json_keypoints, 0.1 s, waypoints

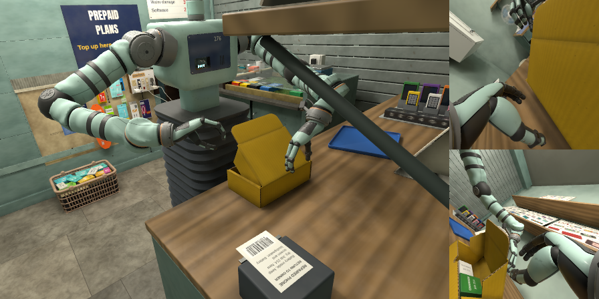R 385 -226 1032, 47 62 -63, 40 49 77, 28, tips 13 19 104, 17 60 105, 3 60 105. L 534 -69 962, -1 0 -100, -2 100 0, 69, tips 12 2 104, 17 -81 105, 4 -80 105. Base. Camera 908 -609 1311, -72 55 -43, 63 77 -6
{"right": {"points": [328.7, -300.1, 1107.6, 375.5, -237.9, 1013.2, 394.7, -214.6, 1050.2], "thumb": [12.9, 19.3, 104.1], "index": [17.5, 59.6, 104.9], "middle": [3.5, 59.7, 104.9]}, "left": {"points": [535.4, -68.8, 1081.6, 533.1, -24.4, 961.5, 535.3, -113.8, 961.7], "thumb": [12.2, 1.6, 104.2], "index": [17.5, -80.8, 105.2], "middle": [3.8, -80.1, 105.1]}, "base": [0.0, 0.0, 0.000]}

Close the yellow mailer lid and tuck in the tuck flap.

{"right": {"points": [331.7, -302.1, 1107.8, 376.2, -234.1, 1016.4, 397.5, -214.2, 1053.9], "thumb": [13.0, 19.1, 104.1], "index": [17.4, 59.6, 104.9], "middle": [3.5, 59.8, 104.9]}, "left": {"points": [524.6, -86.9, 1063.5, 534.0, -45.2, 942.9, 535.4, -134.2, 945.1], "thumb": [12.2, 1.5, 104.2], "index": [17.4, -79.9, 105.0], "middle": [3.8, -80.2, 105.1]}, "base": [-0.1, 0.0, 0.000]}
